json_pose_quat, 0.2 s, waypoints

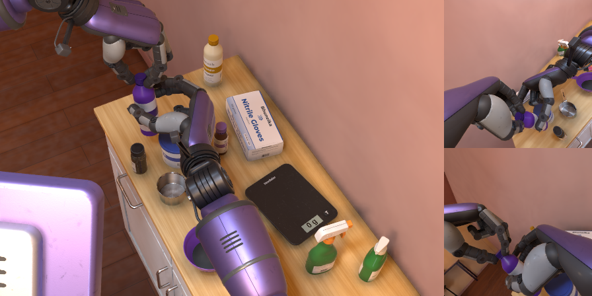R 677 551 211, -29 92 -26, 95 30 1, 58, tips 27 34 218, 41 119 219, 11 118 217, -17 75 98, -40 73 89. L 663 562 285, 2 0 -100, -94 35 -1, 15, tips 16 -61 216, 41 -100 217, 11 -106 219, -18 -75 98, -38 -73 89. Camera 183 -345 1388, 37 46 -81, 79 -61 2
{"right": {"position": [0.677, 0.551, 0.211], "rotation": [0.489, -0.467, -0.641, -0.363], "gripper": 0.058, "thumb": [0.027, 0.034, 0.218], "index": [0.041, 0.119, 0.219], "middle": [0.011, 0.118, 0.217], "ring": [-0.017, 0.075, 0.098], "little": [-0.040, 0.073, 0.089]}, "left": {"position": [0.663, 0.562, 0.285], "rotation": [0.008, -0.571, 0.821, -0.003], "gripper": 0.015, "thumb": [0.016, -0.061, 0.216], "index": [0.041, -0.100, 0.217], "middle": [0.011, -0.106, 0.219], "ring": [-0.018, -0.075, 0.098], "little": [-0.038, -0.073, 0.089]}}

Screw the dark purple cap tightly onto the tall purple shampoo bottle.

{"right": {"position": [0.677, 0.549, 0.210], "rotation": [0.490, -0.466, -0.643, -0.360], "gripper": 0.076, "thumb": [0.026, 0.028, 0.217], "index": [0.041, 0.132, 0.220], "middle": [0.011, 0.131, 0.219], "ring": [-0.017, 0.073, 0.104], "little": [-0.038, 0.068, 0.096]}, "left": {"position": [0.662, 0.562, 0.285], "rotation": [0.005, -0.569, 0.823, 0.002], "gripper": 0.000, "thumb": [0.020, -0.090, 0.205], "index": [0.039, -0.091, 0.214], "middle": [0.011, -0.088, 0.212], "little": [-0.037, -0.072, 0.089]}}
